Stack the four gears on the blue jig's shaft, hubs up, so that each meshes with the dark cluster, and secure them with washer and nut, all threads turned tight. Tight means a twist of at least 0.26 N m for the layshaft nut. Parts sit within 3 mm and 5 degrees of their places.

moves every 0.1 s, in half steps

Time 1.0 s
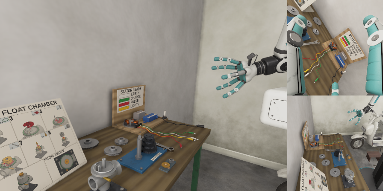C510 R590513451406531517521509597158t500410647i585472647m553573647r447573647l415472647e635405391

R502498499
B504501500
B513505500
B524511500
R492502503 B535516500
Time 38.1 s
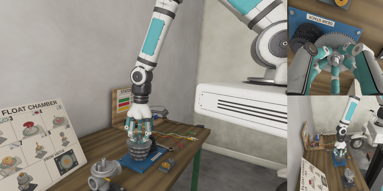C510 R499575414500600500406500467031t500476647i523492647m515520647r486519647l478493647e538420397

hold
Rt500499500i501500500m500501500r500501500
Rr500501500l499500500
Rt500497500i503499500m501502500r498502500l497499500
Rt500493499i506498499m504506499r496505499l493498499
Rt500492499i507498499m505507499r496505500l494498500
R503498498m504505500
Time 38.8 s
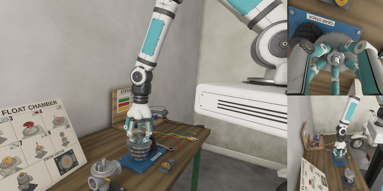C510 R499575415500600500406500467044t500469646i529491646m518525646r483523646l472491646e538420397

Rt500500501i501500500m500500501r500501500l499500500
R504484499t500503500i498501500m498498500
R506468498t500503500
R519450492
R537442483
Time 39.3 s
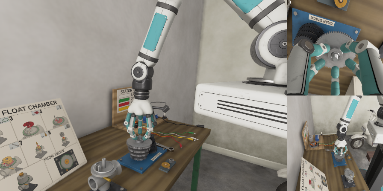C510 R500570414500600500406500467044t500470646i529491646m518525646r483525646l471491646e542416395

R563456472
R584482464
R592512461500498500500
R585534462
R565556471
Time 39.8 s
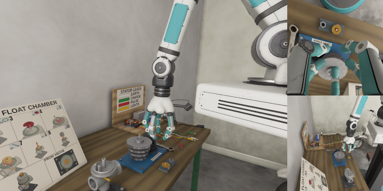C510 R520568405500600500406500466044t500470646i529491646m518525646r483525646l471491646e551409391

R541570482
R522564493
R509548499
R504526499
hold
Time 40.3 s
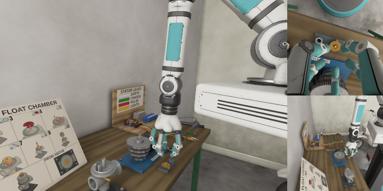C510 R525582402500600500406500466044t500470646i529491646m518525646r483524646l471491646e539418396

hold
hold
R503512501
R503526501
R503540501
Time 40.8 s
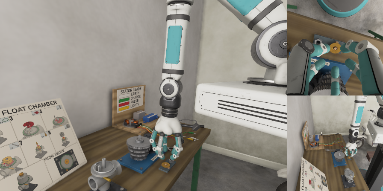C510 R526585402500600500406500466044t500470646i529491646m518525646r483524646l471491646e537421397

R502546499
R502542499
R498534501
R501522502r498501500
R503516501r498501500
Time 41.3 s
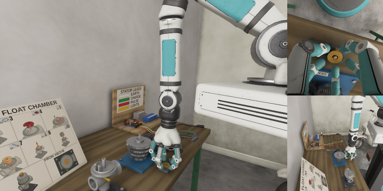C510 R525595402500600500406500466044t500470646i529491646m518525646r483524646l471491646e529430401

hold
hold
hold
Rt500501500m500499500l501500500
Rt500504500i496501500m498496500r502497500l504501500
hold
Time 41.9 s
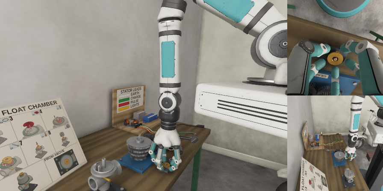C510 R525596402500600500406500466043t500471646i528491646m517524646r482524646l472491646e528431401

Rt500504500m497497500l504501500
Rt500504500i496501500m497496500r502497500l504501500
Rt500504500r502497500l504501500
Rt500504500i496501500m497496500r502497500l504501500
Rt500504500i496501500m500500499r503497500l504501500
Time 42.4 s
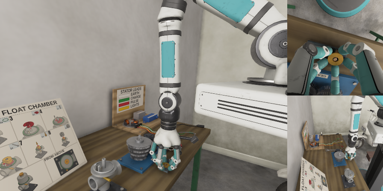C510 R525596402500600500406500466032t500477646i523492646m515520647r485520646l478493646e528431401

Rt500504500i501500500m500500499r502497500l504501500
Rt500499500r501499500l504501500
Rt500502499i495501498m496494498r502497498l503501498
Rt500505497i490503496m493490496r505493496l507502496
Rt500509496i486504494m491488494r507490494l510504494
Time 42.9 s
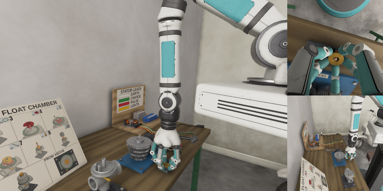C510 R525596402500600500406500466029t500478646i523493646m514519646r487518646l480493646e528431401

Ri488504495
hold
Rl510503495
hold
hold
R503488501
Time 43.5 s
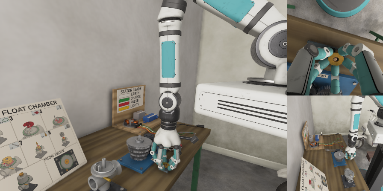C510 R525596402500600500406500466028t500479646i522493646m514519646r487518646l481494646e528431401

R503476501
R504468499t500507496i491503495m494491495r505493496l508502496
R503466498t500505497i492502496m495493496r504495497l506501497
R502464499
R503460501m495493497
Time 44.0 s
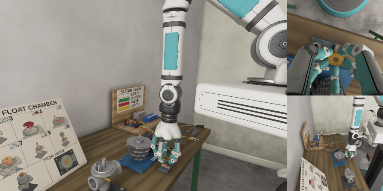C510 R525588402500600500406500466028t500479646i522493646m514519646r487518646l480494646e534424399

R501438502l507502497
R495416503
R478408510
R457420519t500507497i491503496m494492495r505493496l509502496
R434446532t500508497i490504495m493491495r506492496l510503495
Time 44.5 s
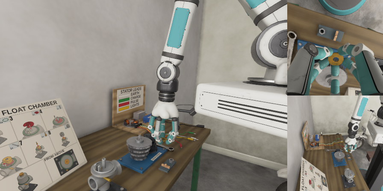C510 R520568405500600500406500466028t500479646i521493646m514519647r487518646l480494646e550409391

R420472539i489504494m493490494r506492495
R420492539t500505498i493502497m495493497r504495497l507502497
R431500534
R452508525
R469510515m495493496
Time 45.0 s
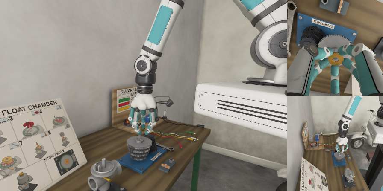C510 R502566413500600500406500466028t500479646i522493646m513519647r487518646l480494646e545413394

R486506507
hold
hold
hold
R502506499
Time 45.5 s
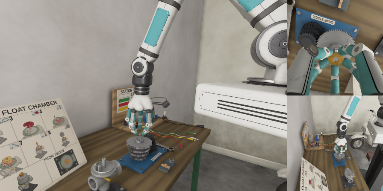C510 R499567414500600500406500466028t500479646i522493646m513519647r487518646l480494646e544414394

R502514499
R502518499
R503516501
R503516501
R504518499
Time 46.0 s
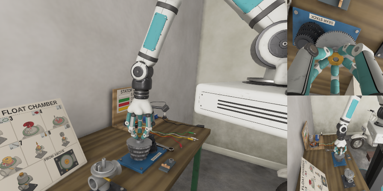C510 R499571414500600500406500466028t500479646i522493646m513519647r487518646l480494646e540417396

R503518501
R502514499t500504498i494501497m497494497r504497498l505501497
R502508499t500501499i498500499m499498499r501499499l502500499
Rt500499500i501500500m500501500r500501500l499500500
Rr499501500
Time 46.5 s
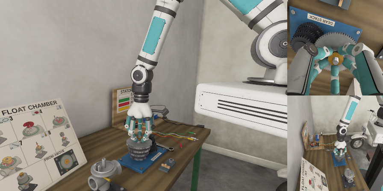C510 R499574414500600500406500466029t500478646i522492646m514519646r486518646l479493646e538419397

R504502499t500499500i501500500m501501500l499500500
R504502499t500499500i501500500m501501500r499501500l499500500
Rt500497500i503499500m502503500r498503500l497499500
Rt500495500i505499500m503505501r497504500l495498500
Rt500495500i505499500m503505501r497504500l495498500
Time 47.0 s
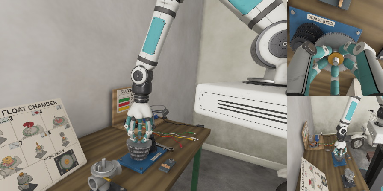C510 R499575414500600500406500466036t500475646i525492646m516522646r484521646l477492646e538419397

Rt500497500i502499500m502502500r499502500l497499500
R503496501
R503490501m500499500r501500501l499500501
R503480501
R502466499m499499500
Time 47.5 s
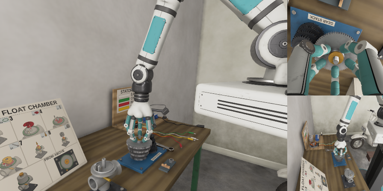C510 R499573414500600500406500466041t500472646i527491646m517524647r483523646l473491647e539418396

R503458498498500501500
R504468499
hold
hold
hold
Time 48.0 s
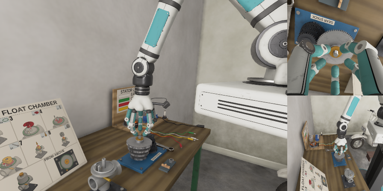C510 R499567414499600499406499466040t500472646i527491646m517523647r484523647l473491647e544415395

R502498499i500500501r499501500l499500500
Rt500491504i513496504m505507503r494507503l487496504
Rt500472506i542487505m517523505r483523505l458486504
Rt500453503i564479495m526536503r472538503l436479495
Rt500452498i568478481m528538498r472539498l431478481
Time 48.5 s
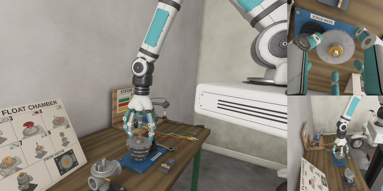C510 R499567414500600499406499466108t500436652i575476650m535549652r463550652l425476650e543415394

Rt500465495i547485479m522530495r478530495l457486483
Rt500482495i521493487
Ri509497493l489496491
Ri505498496l492497493
Rt500501500i506498496r500501499
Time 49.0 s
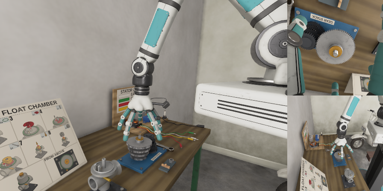C510 R499567414500600499406499466158t500410647i610464631m552572647r447572647l389464631e543415394

R504494499500502500500t500510500m498498499r502498499l497499497
R509486499500508500500t500513500m496495499r504495499
R519484499500514500500t500511500m495492500r505493500
R531484499500518500500t500507500m495492500r506492500
R538488496500522500500t500506500m494491500r506491500
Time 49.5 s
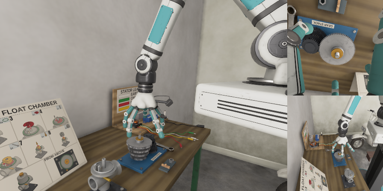C510 R504564414500600499403500477138t500425647i611464631m546563647r454563647l387463629e547412394

R541492497500524500500m493491500r507491500
R541498497500524500500t500504500m493491500r507491500
R541498497500522500500t500505500m494491500r507491500
R541498497500522500500t500506500m494491500r507491500
R541498497500524500500t500507500m493491500r507490500
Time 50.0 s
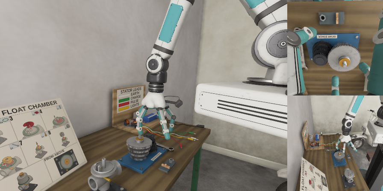C510 R514564413499600500400499499110t500433647i611464631m536550647r464550647l387463629e552409393

R541500497500524500500t500507500m493491500r507490500
R541502497500522500500t500508500m493491500r507490500
R541504497500522500500t500508500m493490500r507490500
R541506497500524500500t500508500m493490497r507490496
R539510498500524500500t500508500m493490493r507490492
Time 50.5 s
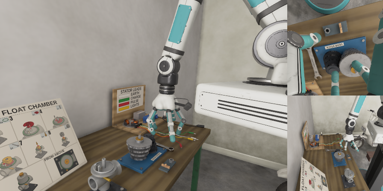C510 R524565412499600500402499521078t500445647i611464631m526536645r475535645l387463629e556407394

R537516497500522500500t500509499m493491489r507491488
R534522497500522500500t500510499m494491489r506492490
R528526498502524499500t500511494m494492492r506492493
R523530499502524499500t500511491m494492496r506491497
R518534498500522500500t500511489m495493499
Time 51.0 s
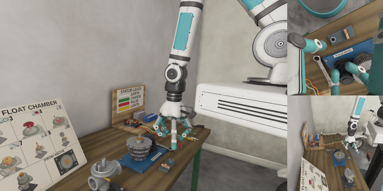C510 R531572412500600500409500541045t500462640i611464631m516522633r484521633l387463629e553410398

R513536498500522500500t500510491
R510536501500522500500t500510495
R507530500500520500500t500509498
R504524499500516500500t500505500
R504516499501510502500t500496501i501500499m498498498r501498499l501501501
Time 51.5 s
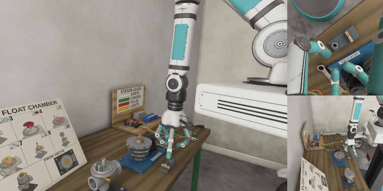C510 R532581412500600500417500556032t500475633i611464631m514519633r486519632l387463629e545417403

Rt500502500i502499498m500500499r501500500l499500500
Rr500501500
Rt500505499m501501501r500501501
Ri501500499
R502508499
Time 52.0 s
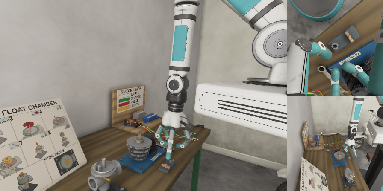C510 R533581412499600501418499557030t500477633i613463629m514519633r487519633l387463629e544418404

R502522499
R503540501
R503554501499500498500
R503556501
R502548499
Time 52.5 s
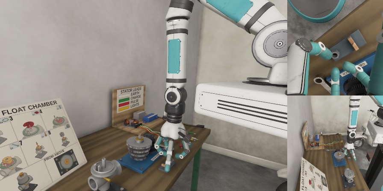C510 R532594412501600500418501557030t500477633i613463629m514519633r487519633l387463629e536428410

R502536499
R504524499
R503512501
hold
R502500499
Rt500502500m499498500r501498500
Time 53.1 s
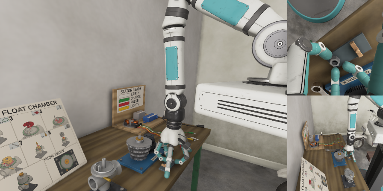C510 R533599412500600500418500557030t500477633i613463629m514519633r487519633l387463629e532434412

Rt500505500m497496500r503495500
Rt500505500m497496500
Rt500505500m497496500r503495500
Rt500505500m497496500r503495500
Rt500505500m497496500r504495500
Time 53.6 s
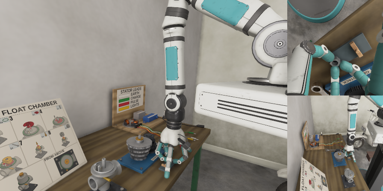C510 R533599412500600500418500557017t500484633i613463629m510513633r490513634l387463629e532434412

Rt500499500m497496500r501499499
Rt500501499m499499499r502498498
Rt500505497i498501502m498498497r503496496l502501502
Rt500508495i495502505m497496496r504494495l506502505
Ri494502505r504494496l506502505
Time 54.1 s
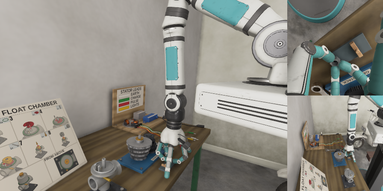C510 R533599412500600500418500557014t500485633i610464632m509512633r491513633l390464632e532434412

Rt500506496i494502505l506502505
Ri494502505l506502505
Ri494502505l506502505
Ri494502505l506502504
R503496501i495502504l506502504
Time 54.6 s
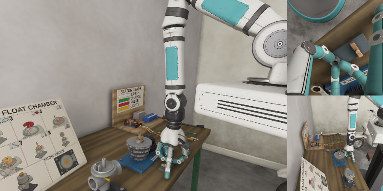C510 R533599412500600500418500557014t500485633i602467639m509512632r491513634l399467639e532434412

R503484501i497501502r504493495l507502504
R503466501t500507495l507502504
R502444499501496502500l507502504
R502422499501490502500l507502504
R499404498500478500500
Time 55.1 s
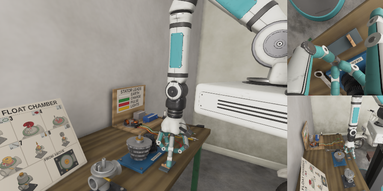C510 R532585412500600500415499552014t500485633i597469642m509512632r491513634l408470644e540423407

R488398501499468498500m497496496r504492494
R463406503500464500500t500508494m496495496
R436424504500462500500
R410452505499462498500
R397478508499464498500
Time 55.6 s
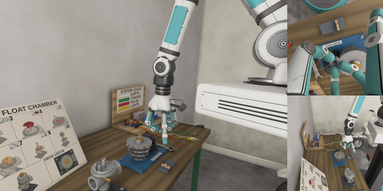C510 R517565413500600500402500521014t500485633i597469642m508512632r491512634l410471645e553409394

R400498509498466501500
R413506507498470501500
R440514504498478501500
R465518502501474502500
R487512502501444502500
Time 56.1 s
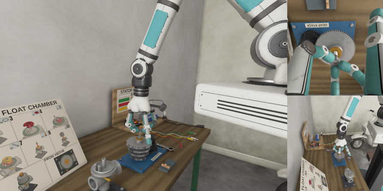C510 R499569414501600500400501492014t500485633i597469642m508512632r491512634l410471645e542415394

R500502500501418502500
R503498501499440503500
R503498501498476501500
R503498501500496500500
hold
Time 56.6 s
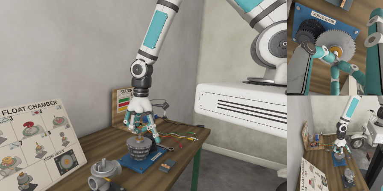C510 R499569414500600500409500458014t500485633i597469642m508512632r491512634l410471645e542416395

R503498498m497496497
hold
R504502499
R506506501
R506510501
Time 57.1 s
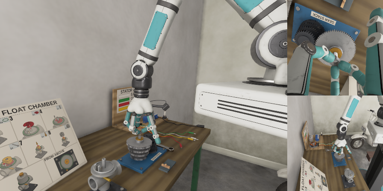C510 R499570414500600500409500459014t500485633i597469642m508512632r491512634l410471645e541416395

R503510501
R502510499
R502510499
R503508501
R503508501
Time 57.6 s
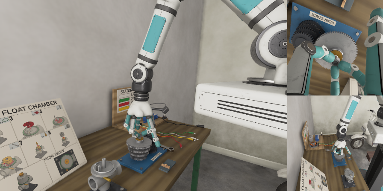C510 R499573414500600500409500459014t500485633i597469642m508512632r491512634l410471645e539418396

hold
hold
R502500499500542500500
R502500499500584500500
R502500499500602500500
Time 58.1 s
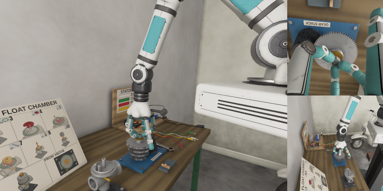C510 R499573414500600500400500496014t500485633i597469642m509512632r491512633l410471645e539419396

R503500501500604500500
R503500501500604500500
R502500499500604500500
R502500499501604502500
R503500501501604502500
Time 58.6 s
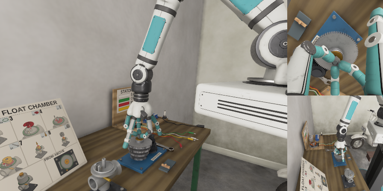C510 R499573414500600501439500579014t500485633i597469642m509512632r491512633l410471645e539419396

R503500501498604501500m498495497r504491494
R502500499498602501500
R502500499500602500500
R502500499500604500500
R502500499500604500500
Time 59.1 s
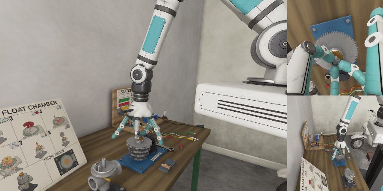C510 R499574414500600500529500596014t500485633i597469642m509512632r491512633l410471645e539419396

R502500499500602500500
R502500499500602500500
R502500499501604502500
R502500499501604502500
R502500499500602500500t500506496m498497498r503493496
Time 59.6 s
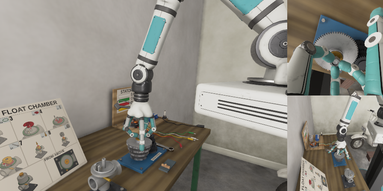C510 R499574414500600500594500533014t500485633i597469642m509512633r491512633l410471645e539419396

R502500499500602500500t500502498i501500500m499499499r501497498
R502500499500596500500t500499500m500501500r499500500
R502500499500562500500r499500500
Rt500499500m500501500r499500500
Rt500499500i499500501m500501500r499500500
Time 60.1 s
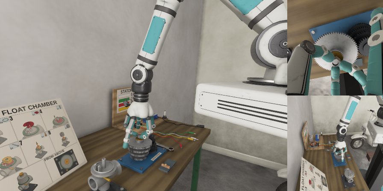C510 R499574414500600500598500478017t500484633i598469642m510513633r490514634l410471645e539419396

Rt500496500i500500501m502503500r497502500l498500499
Rt500494500i505498496m503504500r496504499l491497495
Rt500496500i510496492m503504500l487496492
Rt500499500i509497493m501502500r499502499l483494489
R504498499500468500500
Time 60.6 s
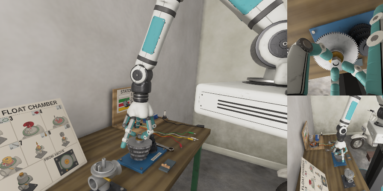C510 R499574414500600500598500481027t500479633i602467638m513517633r487517633l395466636e538419396

R504498499500426500500i511496491l490497492
R503498501500400500500
R502498499500392500500l496499496
R502498499500392500500i504499496
R504498499500392500500i503499497
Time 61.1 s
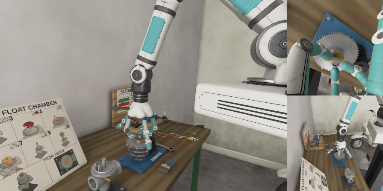C510 R499574414500600500575500567027t500479633i610464632m513517633r487518633l390465632e538419396

R504498499500392500500i503499497l496499496
R503498501500392500500i503499497
R503498501500392500500i504499496
R503498501498392501500
R502498499498392501500
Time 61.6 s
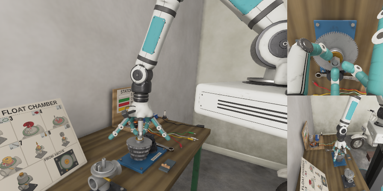C510 R499574414500600500485500599027t500479633i611464631m513517633r487518633l390465632e539419396

R502498499500392500500
R503498501500392500500
R503500501500392500500
R503500501500392500500
R503498498500392500500
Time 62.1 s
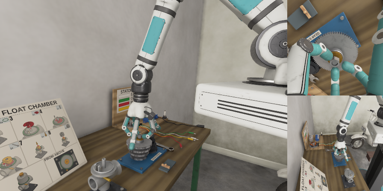C510 R499574414500600500409500541027t500479633i611464631m513517633r487518633l390465632e538419396

R503498498500392500500
R503498501500392500500
R503498501500392500500
R503498501500392500500
R502498499500392500500
